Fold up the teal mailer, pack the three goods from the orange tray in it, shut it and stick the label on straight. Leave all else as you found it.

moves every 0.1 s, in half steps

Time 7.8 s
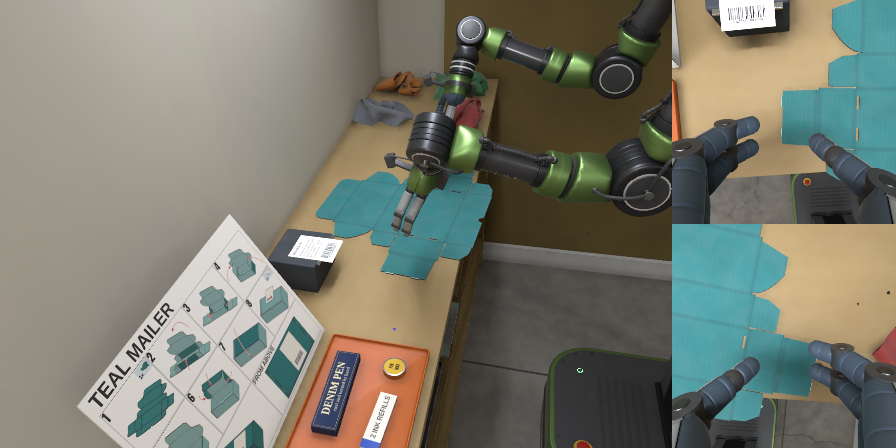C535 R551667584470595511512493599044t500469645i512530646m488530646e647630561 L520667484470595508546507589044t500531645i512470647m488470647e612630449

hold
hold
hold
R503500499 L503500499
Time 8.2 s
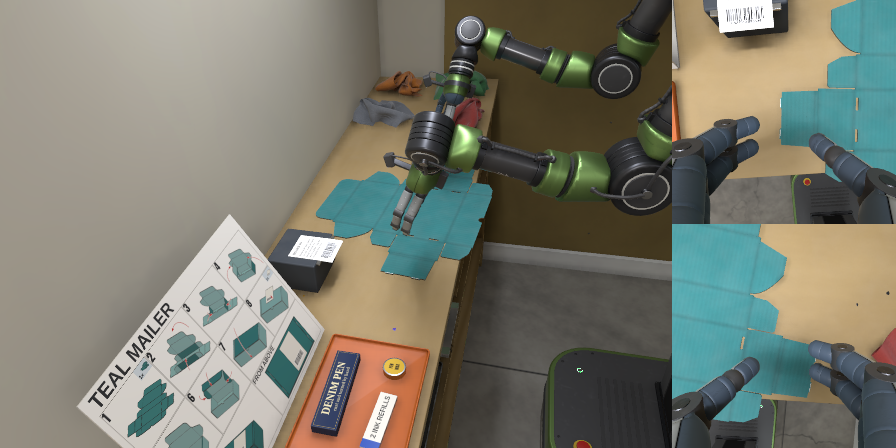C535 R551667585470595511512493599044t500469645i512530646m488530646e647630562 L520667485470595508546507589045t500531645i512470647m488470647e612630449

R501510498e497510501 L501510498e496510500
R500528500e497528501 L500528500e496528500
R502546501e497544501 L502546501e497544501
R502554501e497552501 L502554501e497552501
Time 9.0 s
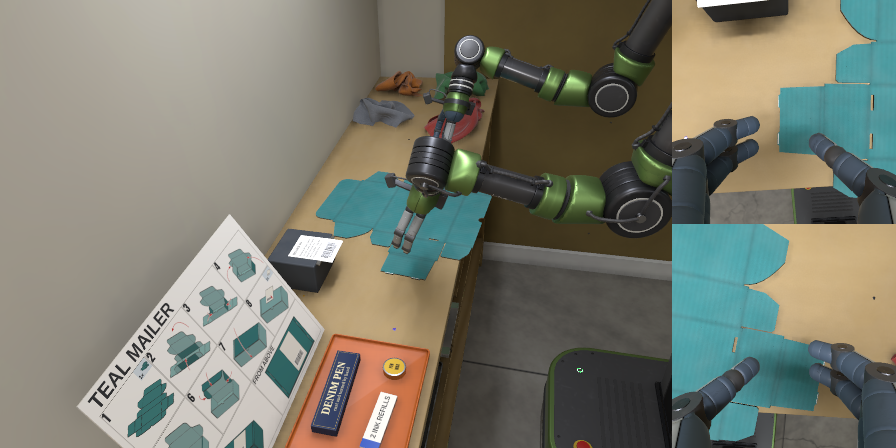C535 R551679585470595511512493599044t500469645i512530646m488530646e647642562 L520679485470595508546507589045t500531645i512470647m488470647e612642449

hold
hold
hold
R484524521500508500500 L475516522500504500500
R467550544500514500500 L450532543500510500500
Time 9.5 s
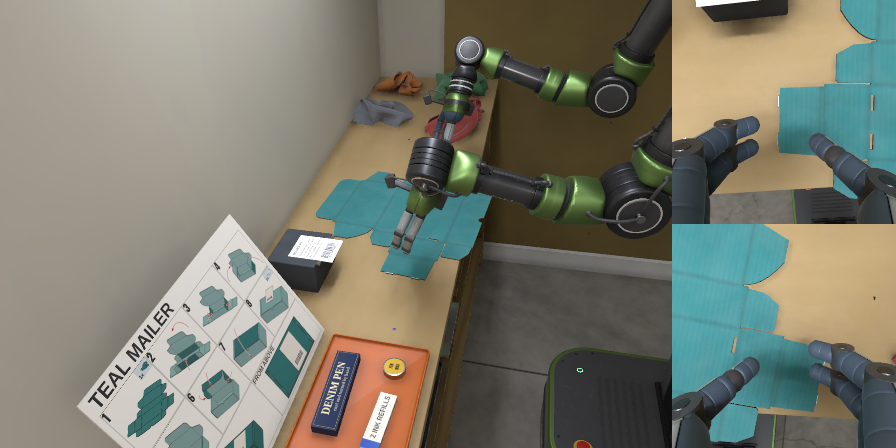C535 R550680585470595511513493599044t500469645i512530646m488530646e647642562 L519680485470595508546507588045t500531645i512470647m488470647e611641450

R459568558500518500500 L428546562500514500500
R463570553500516500500 L425548565500514500500
R477562536 L434548558500512500500
R490552517 L448548547502510501500
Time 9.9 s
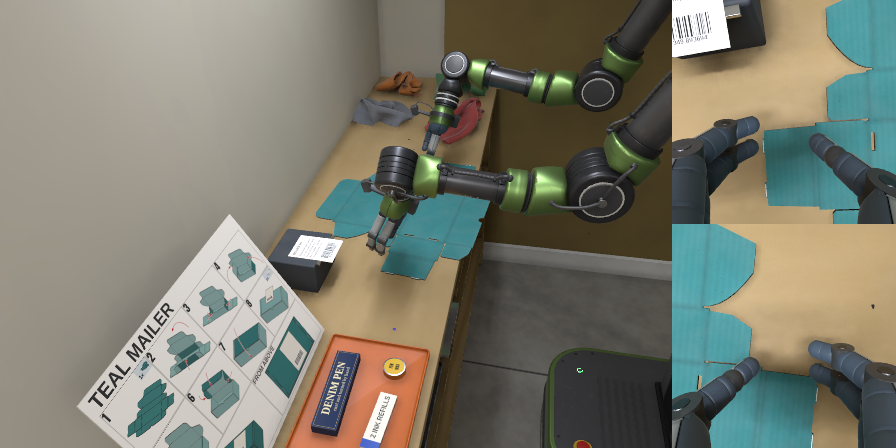C535 R543692595472595513522493597044t500469645i512530646m488530646e641639566 L506688496471595510553507584045t500531645i512470647m488470647e597635455

R500538504 L470546528
R503526499 L485544513
R503514499 L498536504
L502526501
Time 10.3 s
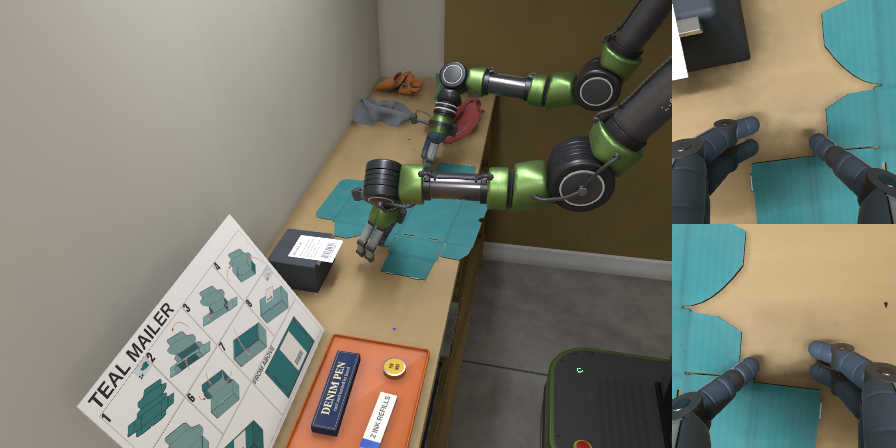C535 R543698595472595514523493597044t500469645i512530646m488530646e640639566 L502696500471595511555507583045t500531645i512470647m488470647e591631457

L503514499
L503506499
hold
hold
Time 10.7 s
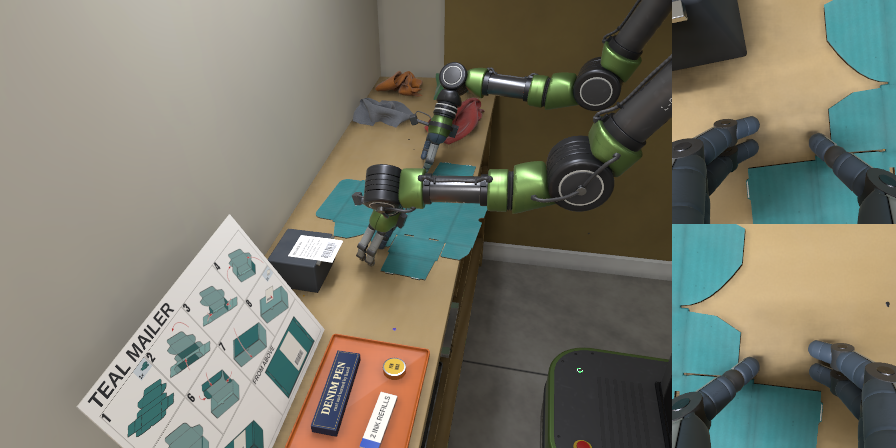C535 R543698595472595514523493597044t500469645i512530646m488530646e640639566 L502698500471595512555507583045t500531645i512470647m488470647e591631457

hold
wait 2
R501500498 L500498500
hold
hold
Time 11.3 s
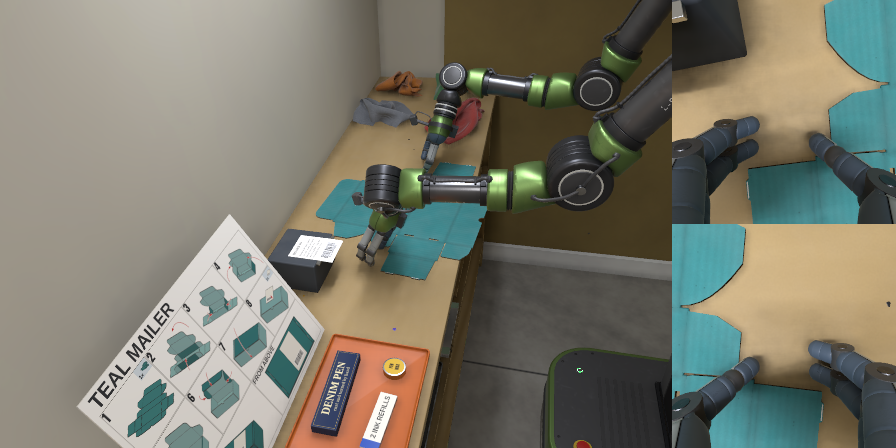C535 R543698595472595514523493597044t500469645i512530646m488530646e640639566 L502698500471595512555507583045t500531645i512470647m488470647e591631457

L502500501
hold
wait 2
R503500499
R503502499 L503498497499500502500
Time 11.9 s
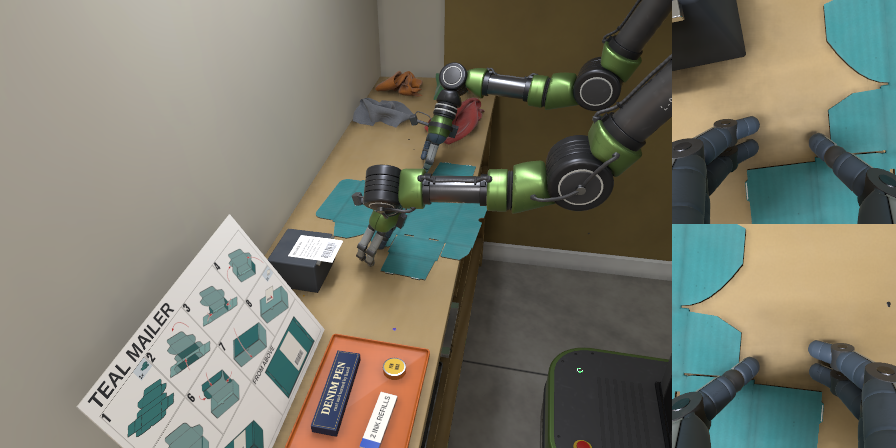C535 R543698595472595514523493597044t500469645i512530646m488530646e640639566 L502699500471595512555507583045t500531645i512470647m488470647e591631457

hold
hold
hold
R501502498 L503502499
R501504498
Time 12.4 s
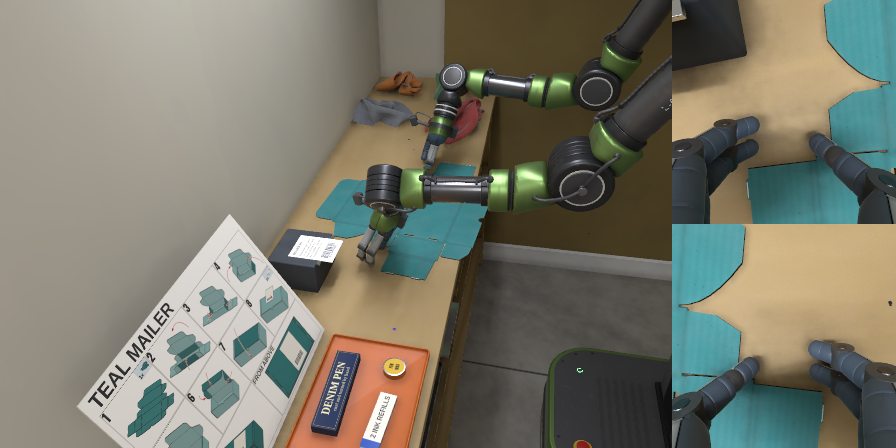C535 R543699595472595514523493597044t500469645i512530646m488530646e640639566 L502699500471595511555507583045t500531645i512470647m488470647e591631457

L501502498
hold
R502502501
Rt500499500
hold
R503502497t500499501 L505500498
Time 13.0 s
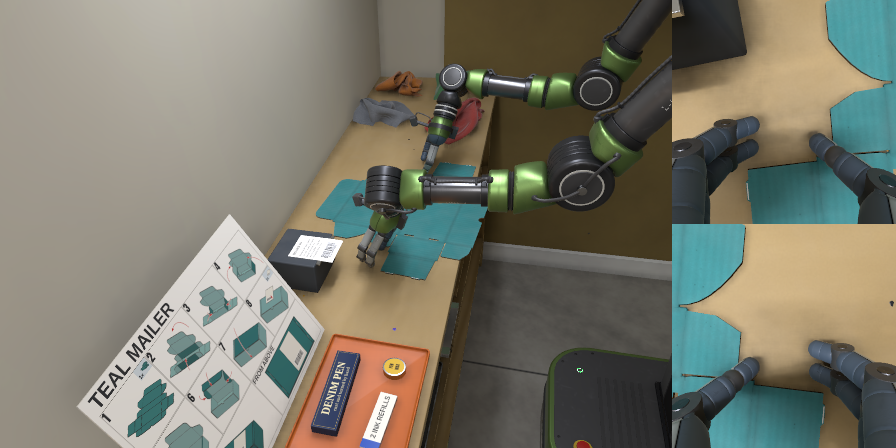C535 R543699595472595513523493597044t500469645i512530646m488530646e640639566 L502699500471595511555507583045t500532645i512470647m488470647e591631457

R511502490500498500500 L516500489t500500501
R519502478500496500500 L530500478500496500500
R529504460501490498500t500498500 L544500465500494500500
R535504448501486498500 L554502454500490500500
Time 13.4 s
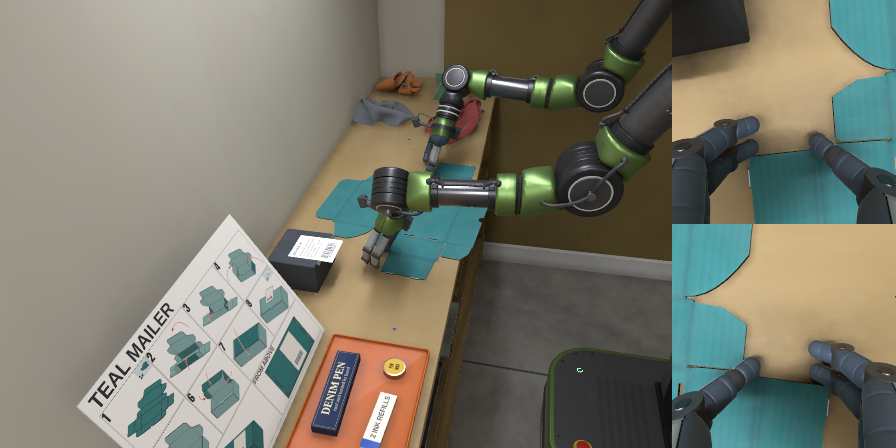C535 R545699592471595513521493598043t500470645i512530646m488530646e643640565 L505699497470595511554507584045t500531646i512470647m488470647e596634455

R535504446501486498500t500497500 L559502447498490499500
R534504454500488500500 L559502447498488499500
R532502468t500496501 L556502453498490499500
R530502478 L553502460500492500500t500501500
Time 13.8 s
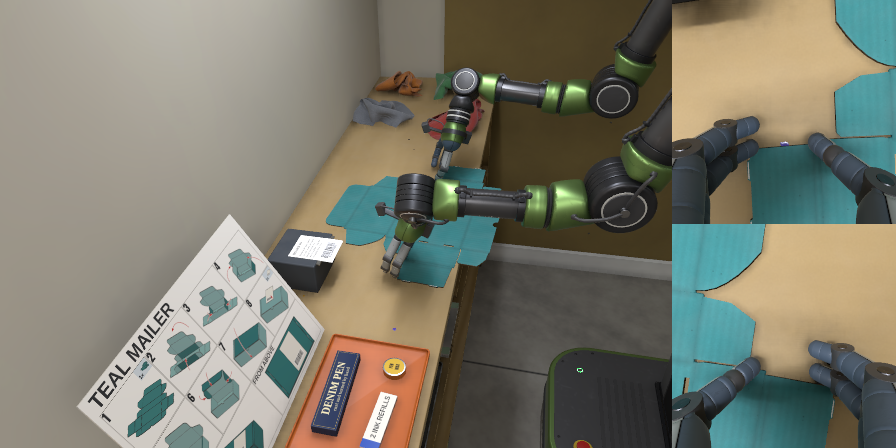C535 R550699584470595511514493599044t500470645i512530646m488530646e648642561 L515699489470595509548507587044t500531646i512470647m488470647e608640451

R522502490t500496501 L546502470
R513504495 L538502480
L525502487
Lt500501499
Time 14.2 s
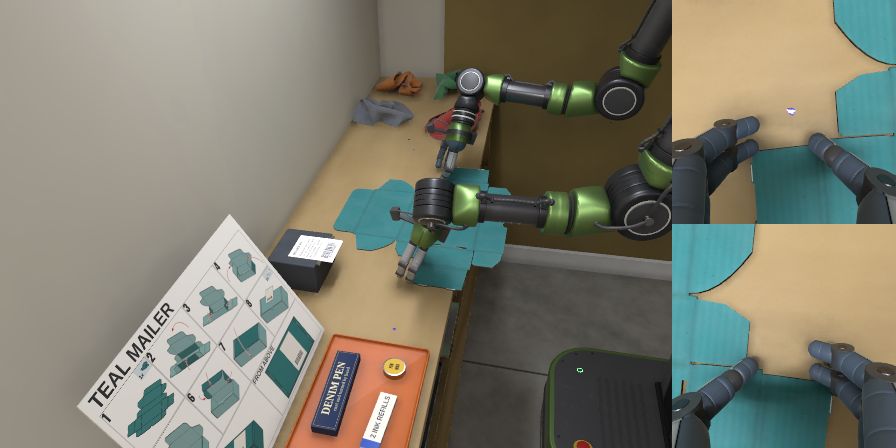C535 R553699583470595511513493599046t500468646i512530646m488530646e651643560 L521699485469595509547507588044t500531646i512470647m488470647e615643449

hold
hold
hold
R485464504 L512470508499498502500t500506501i500495500m500495500
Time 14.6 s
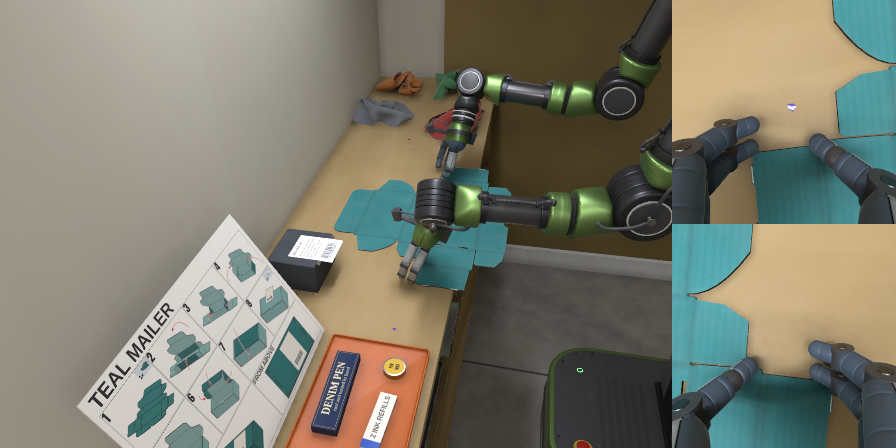C535 R553699583470595510513493599046t500468646i512530646m488530646e651643560 L522699484470595508547507588045t500532645i512470647m488470647e616643449

R465428509500500500500 L525446518502498505500t500516500i500487500m500487500
R446404509494502504500t500501500 L556446536505498513500t500522500i500479500m500479500
R444414503486508507500 L588470548507498519500t500516500
R443436496475514513500 L612490557508496521500
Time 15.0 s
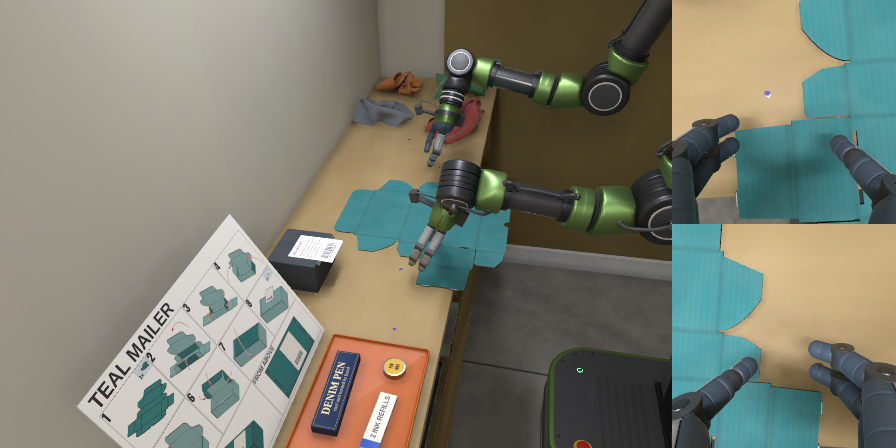C535 R543685584468595507516498599046t500467646i512530646m488530646e644641563 L532692491462592510545508589085t500552645i512450647m488450647e626645448

R441454491468518517500 L620496560510496522500t500502500
R440466486465520519500 L620498560512496523500
R437470485465520519500t500501500 L618500560512498523500
R437470485462520520500 L618500560512498523500
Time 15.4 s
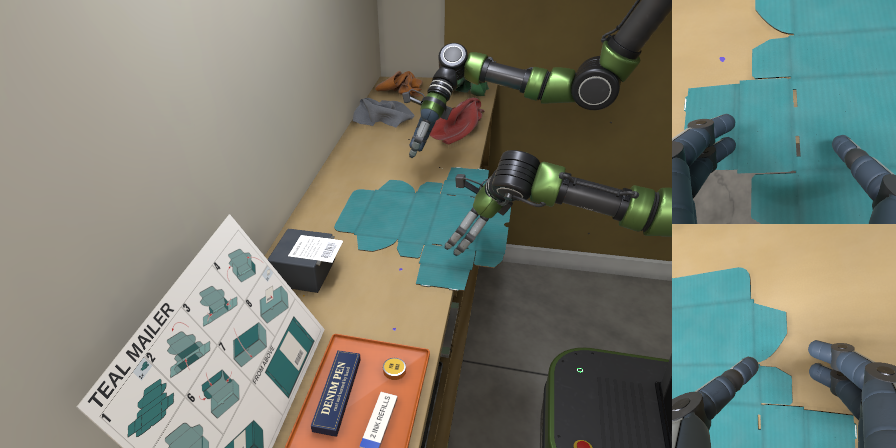C535 R532679582458591492526521594045t500468646i512530646m488530646e639638566 L552691501450585514541509591088t500553645i512448647m488448647e648646441

R438470483462520520500 L616500559512498523500
R439470484462520520500 L611504556511498520500
R440470482464522521500 L599510549509498519500
R439470484464522521500 L569528533508498512500
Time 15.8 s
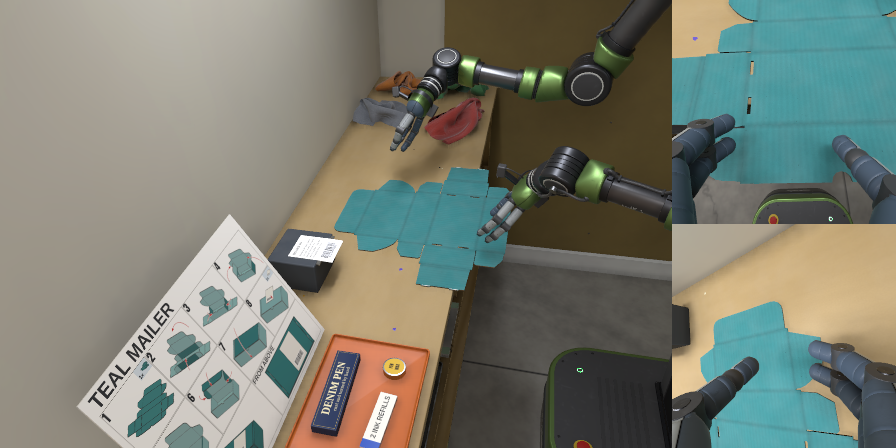C535 R521673579446581478534545583045t500468646i512530646m488530646e635636568 L570692511440578517538509592088t500553645i512448647m488448647e660643428

R438472483464522521500 L536542518
R438474483462520520500 L511548505
R435480484465520519500 L504542502
R429502488473516516500 L503534499
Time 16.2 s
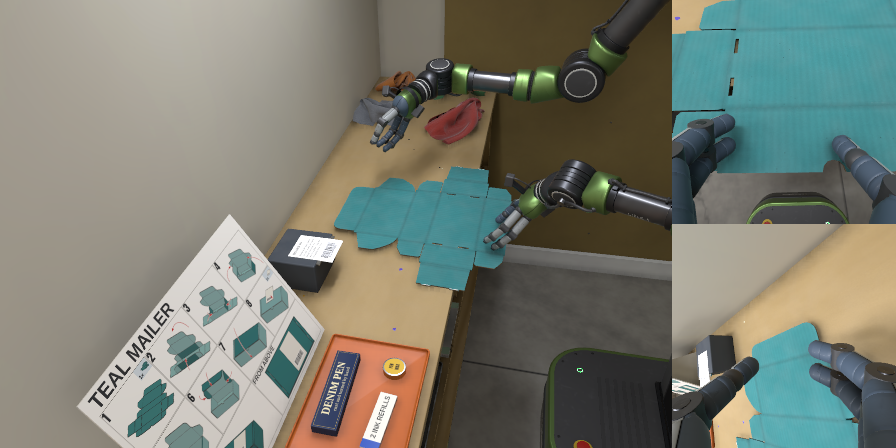C535 R509669576434569469536565567045t500468646i512530646m488530646e631634569 L573700512439577519538508592088t500553645i512448647m488448647e660642425

R426530489482510512500 L503530499
R440550493 L503520499
R460556495
R479550493 L500502500
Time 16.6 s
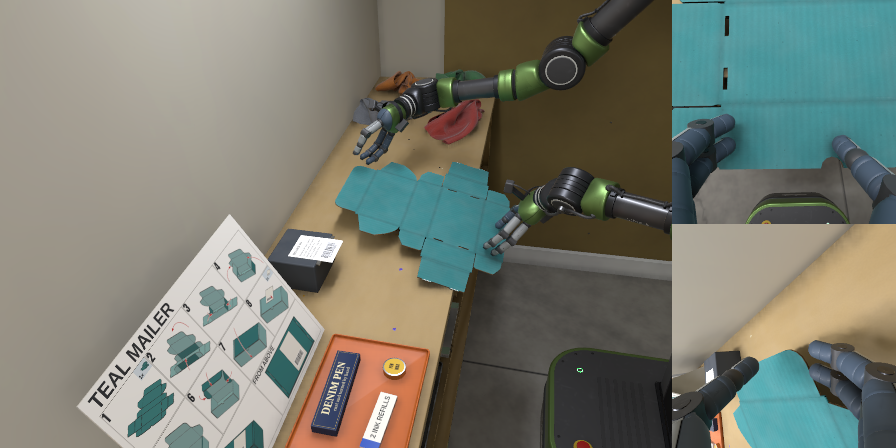C535 R499678575431564467536570562045t500468646i512530646m488530646e620627572 L573703512439577519538508592088t500553645i512448647m488448647e660642425

R487538485 L501500498499500502500
R489522475
R490510469
R493496471
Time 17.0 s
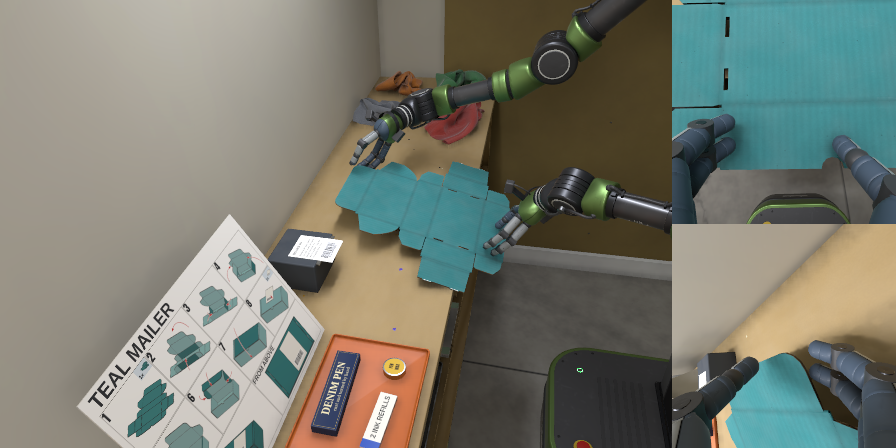C535 R496682571431564467536570562045t500468646i512530646m488530646e615623572 L573703512438576519538508592088t500553645i512448647m488448647e660642425

R498488475 L502496501
L500478500
L494456504501500503500
L472448509504496511500
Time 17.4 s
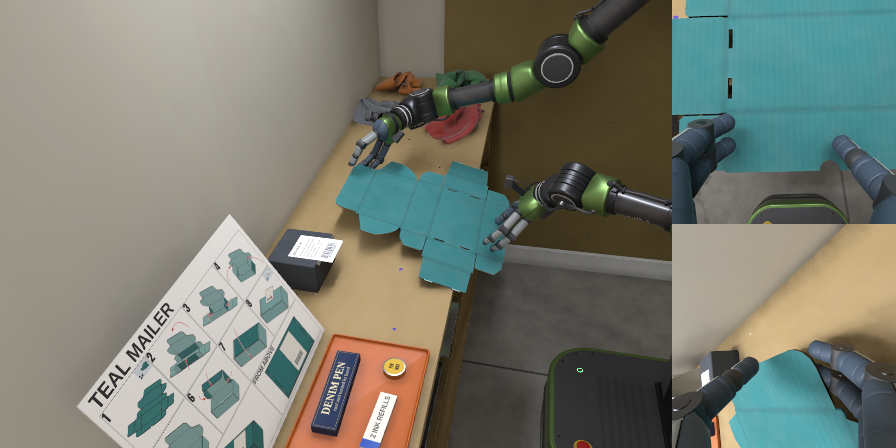C535 R496680569431564467536570562045t500468646i512530646m488530646e616624571 L572699513438576519538508592088t500553645i512448647m488448647e660642425

L443454518505492522500
R503498499 L415464528508488532500
L398474533510486537500
L399486534510486537500
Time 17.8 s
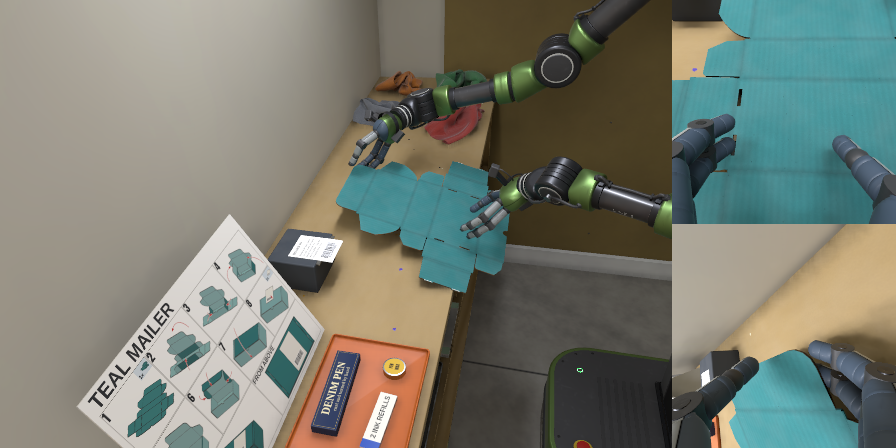C535 R496680569431564467536570562045t500468646i512530646m488530646e616624571 L557693517424563517530510595088t500553645i512448647m488448647e656644429

L413500527508488532500
L446520517505492522500
L475534506
L496540500
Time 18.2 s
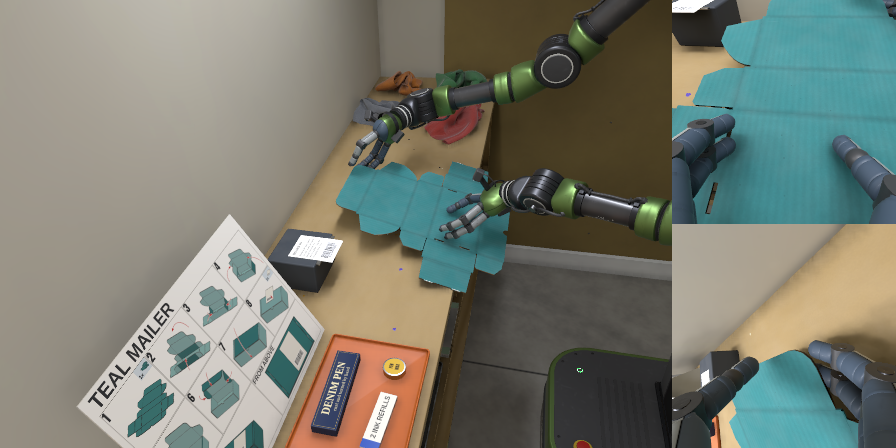C535 R496680569431564467536570562045t500468646i512530646m488530646e617624570 L547696521416552515524510597088t500553645i512448647m488448647e650645435

L503536499
L503526497
hold
L506510496
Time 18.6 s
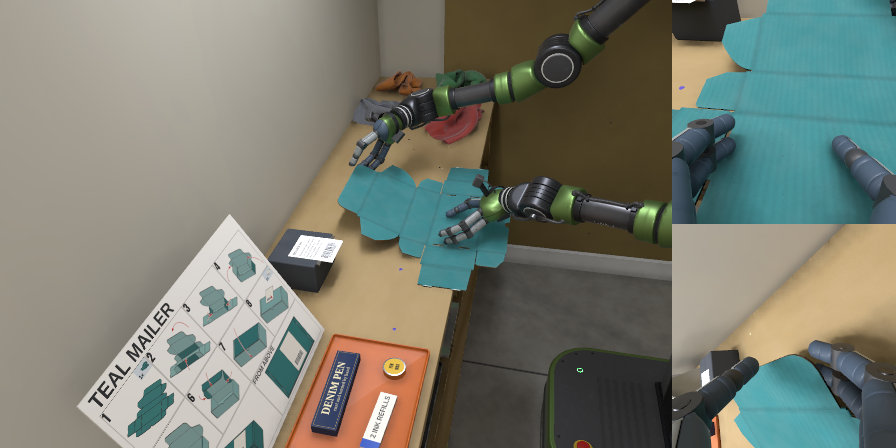C535 R496680568431564467536570562046t500468646i512530646m488532647e616624570 L547699521416551516524509597088t500553645i512448647m488448647e649645436

Rm500498500
hold
R503494499m500497500
R510482498492494503500
R521464498482486505500 Lt500501501
R531442494476476500500m500496499
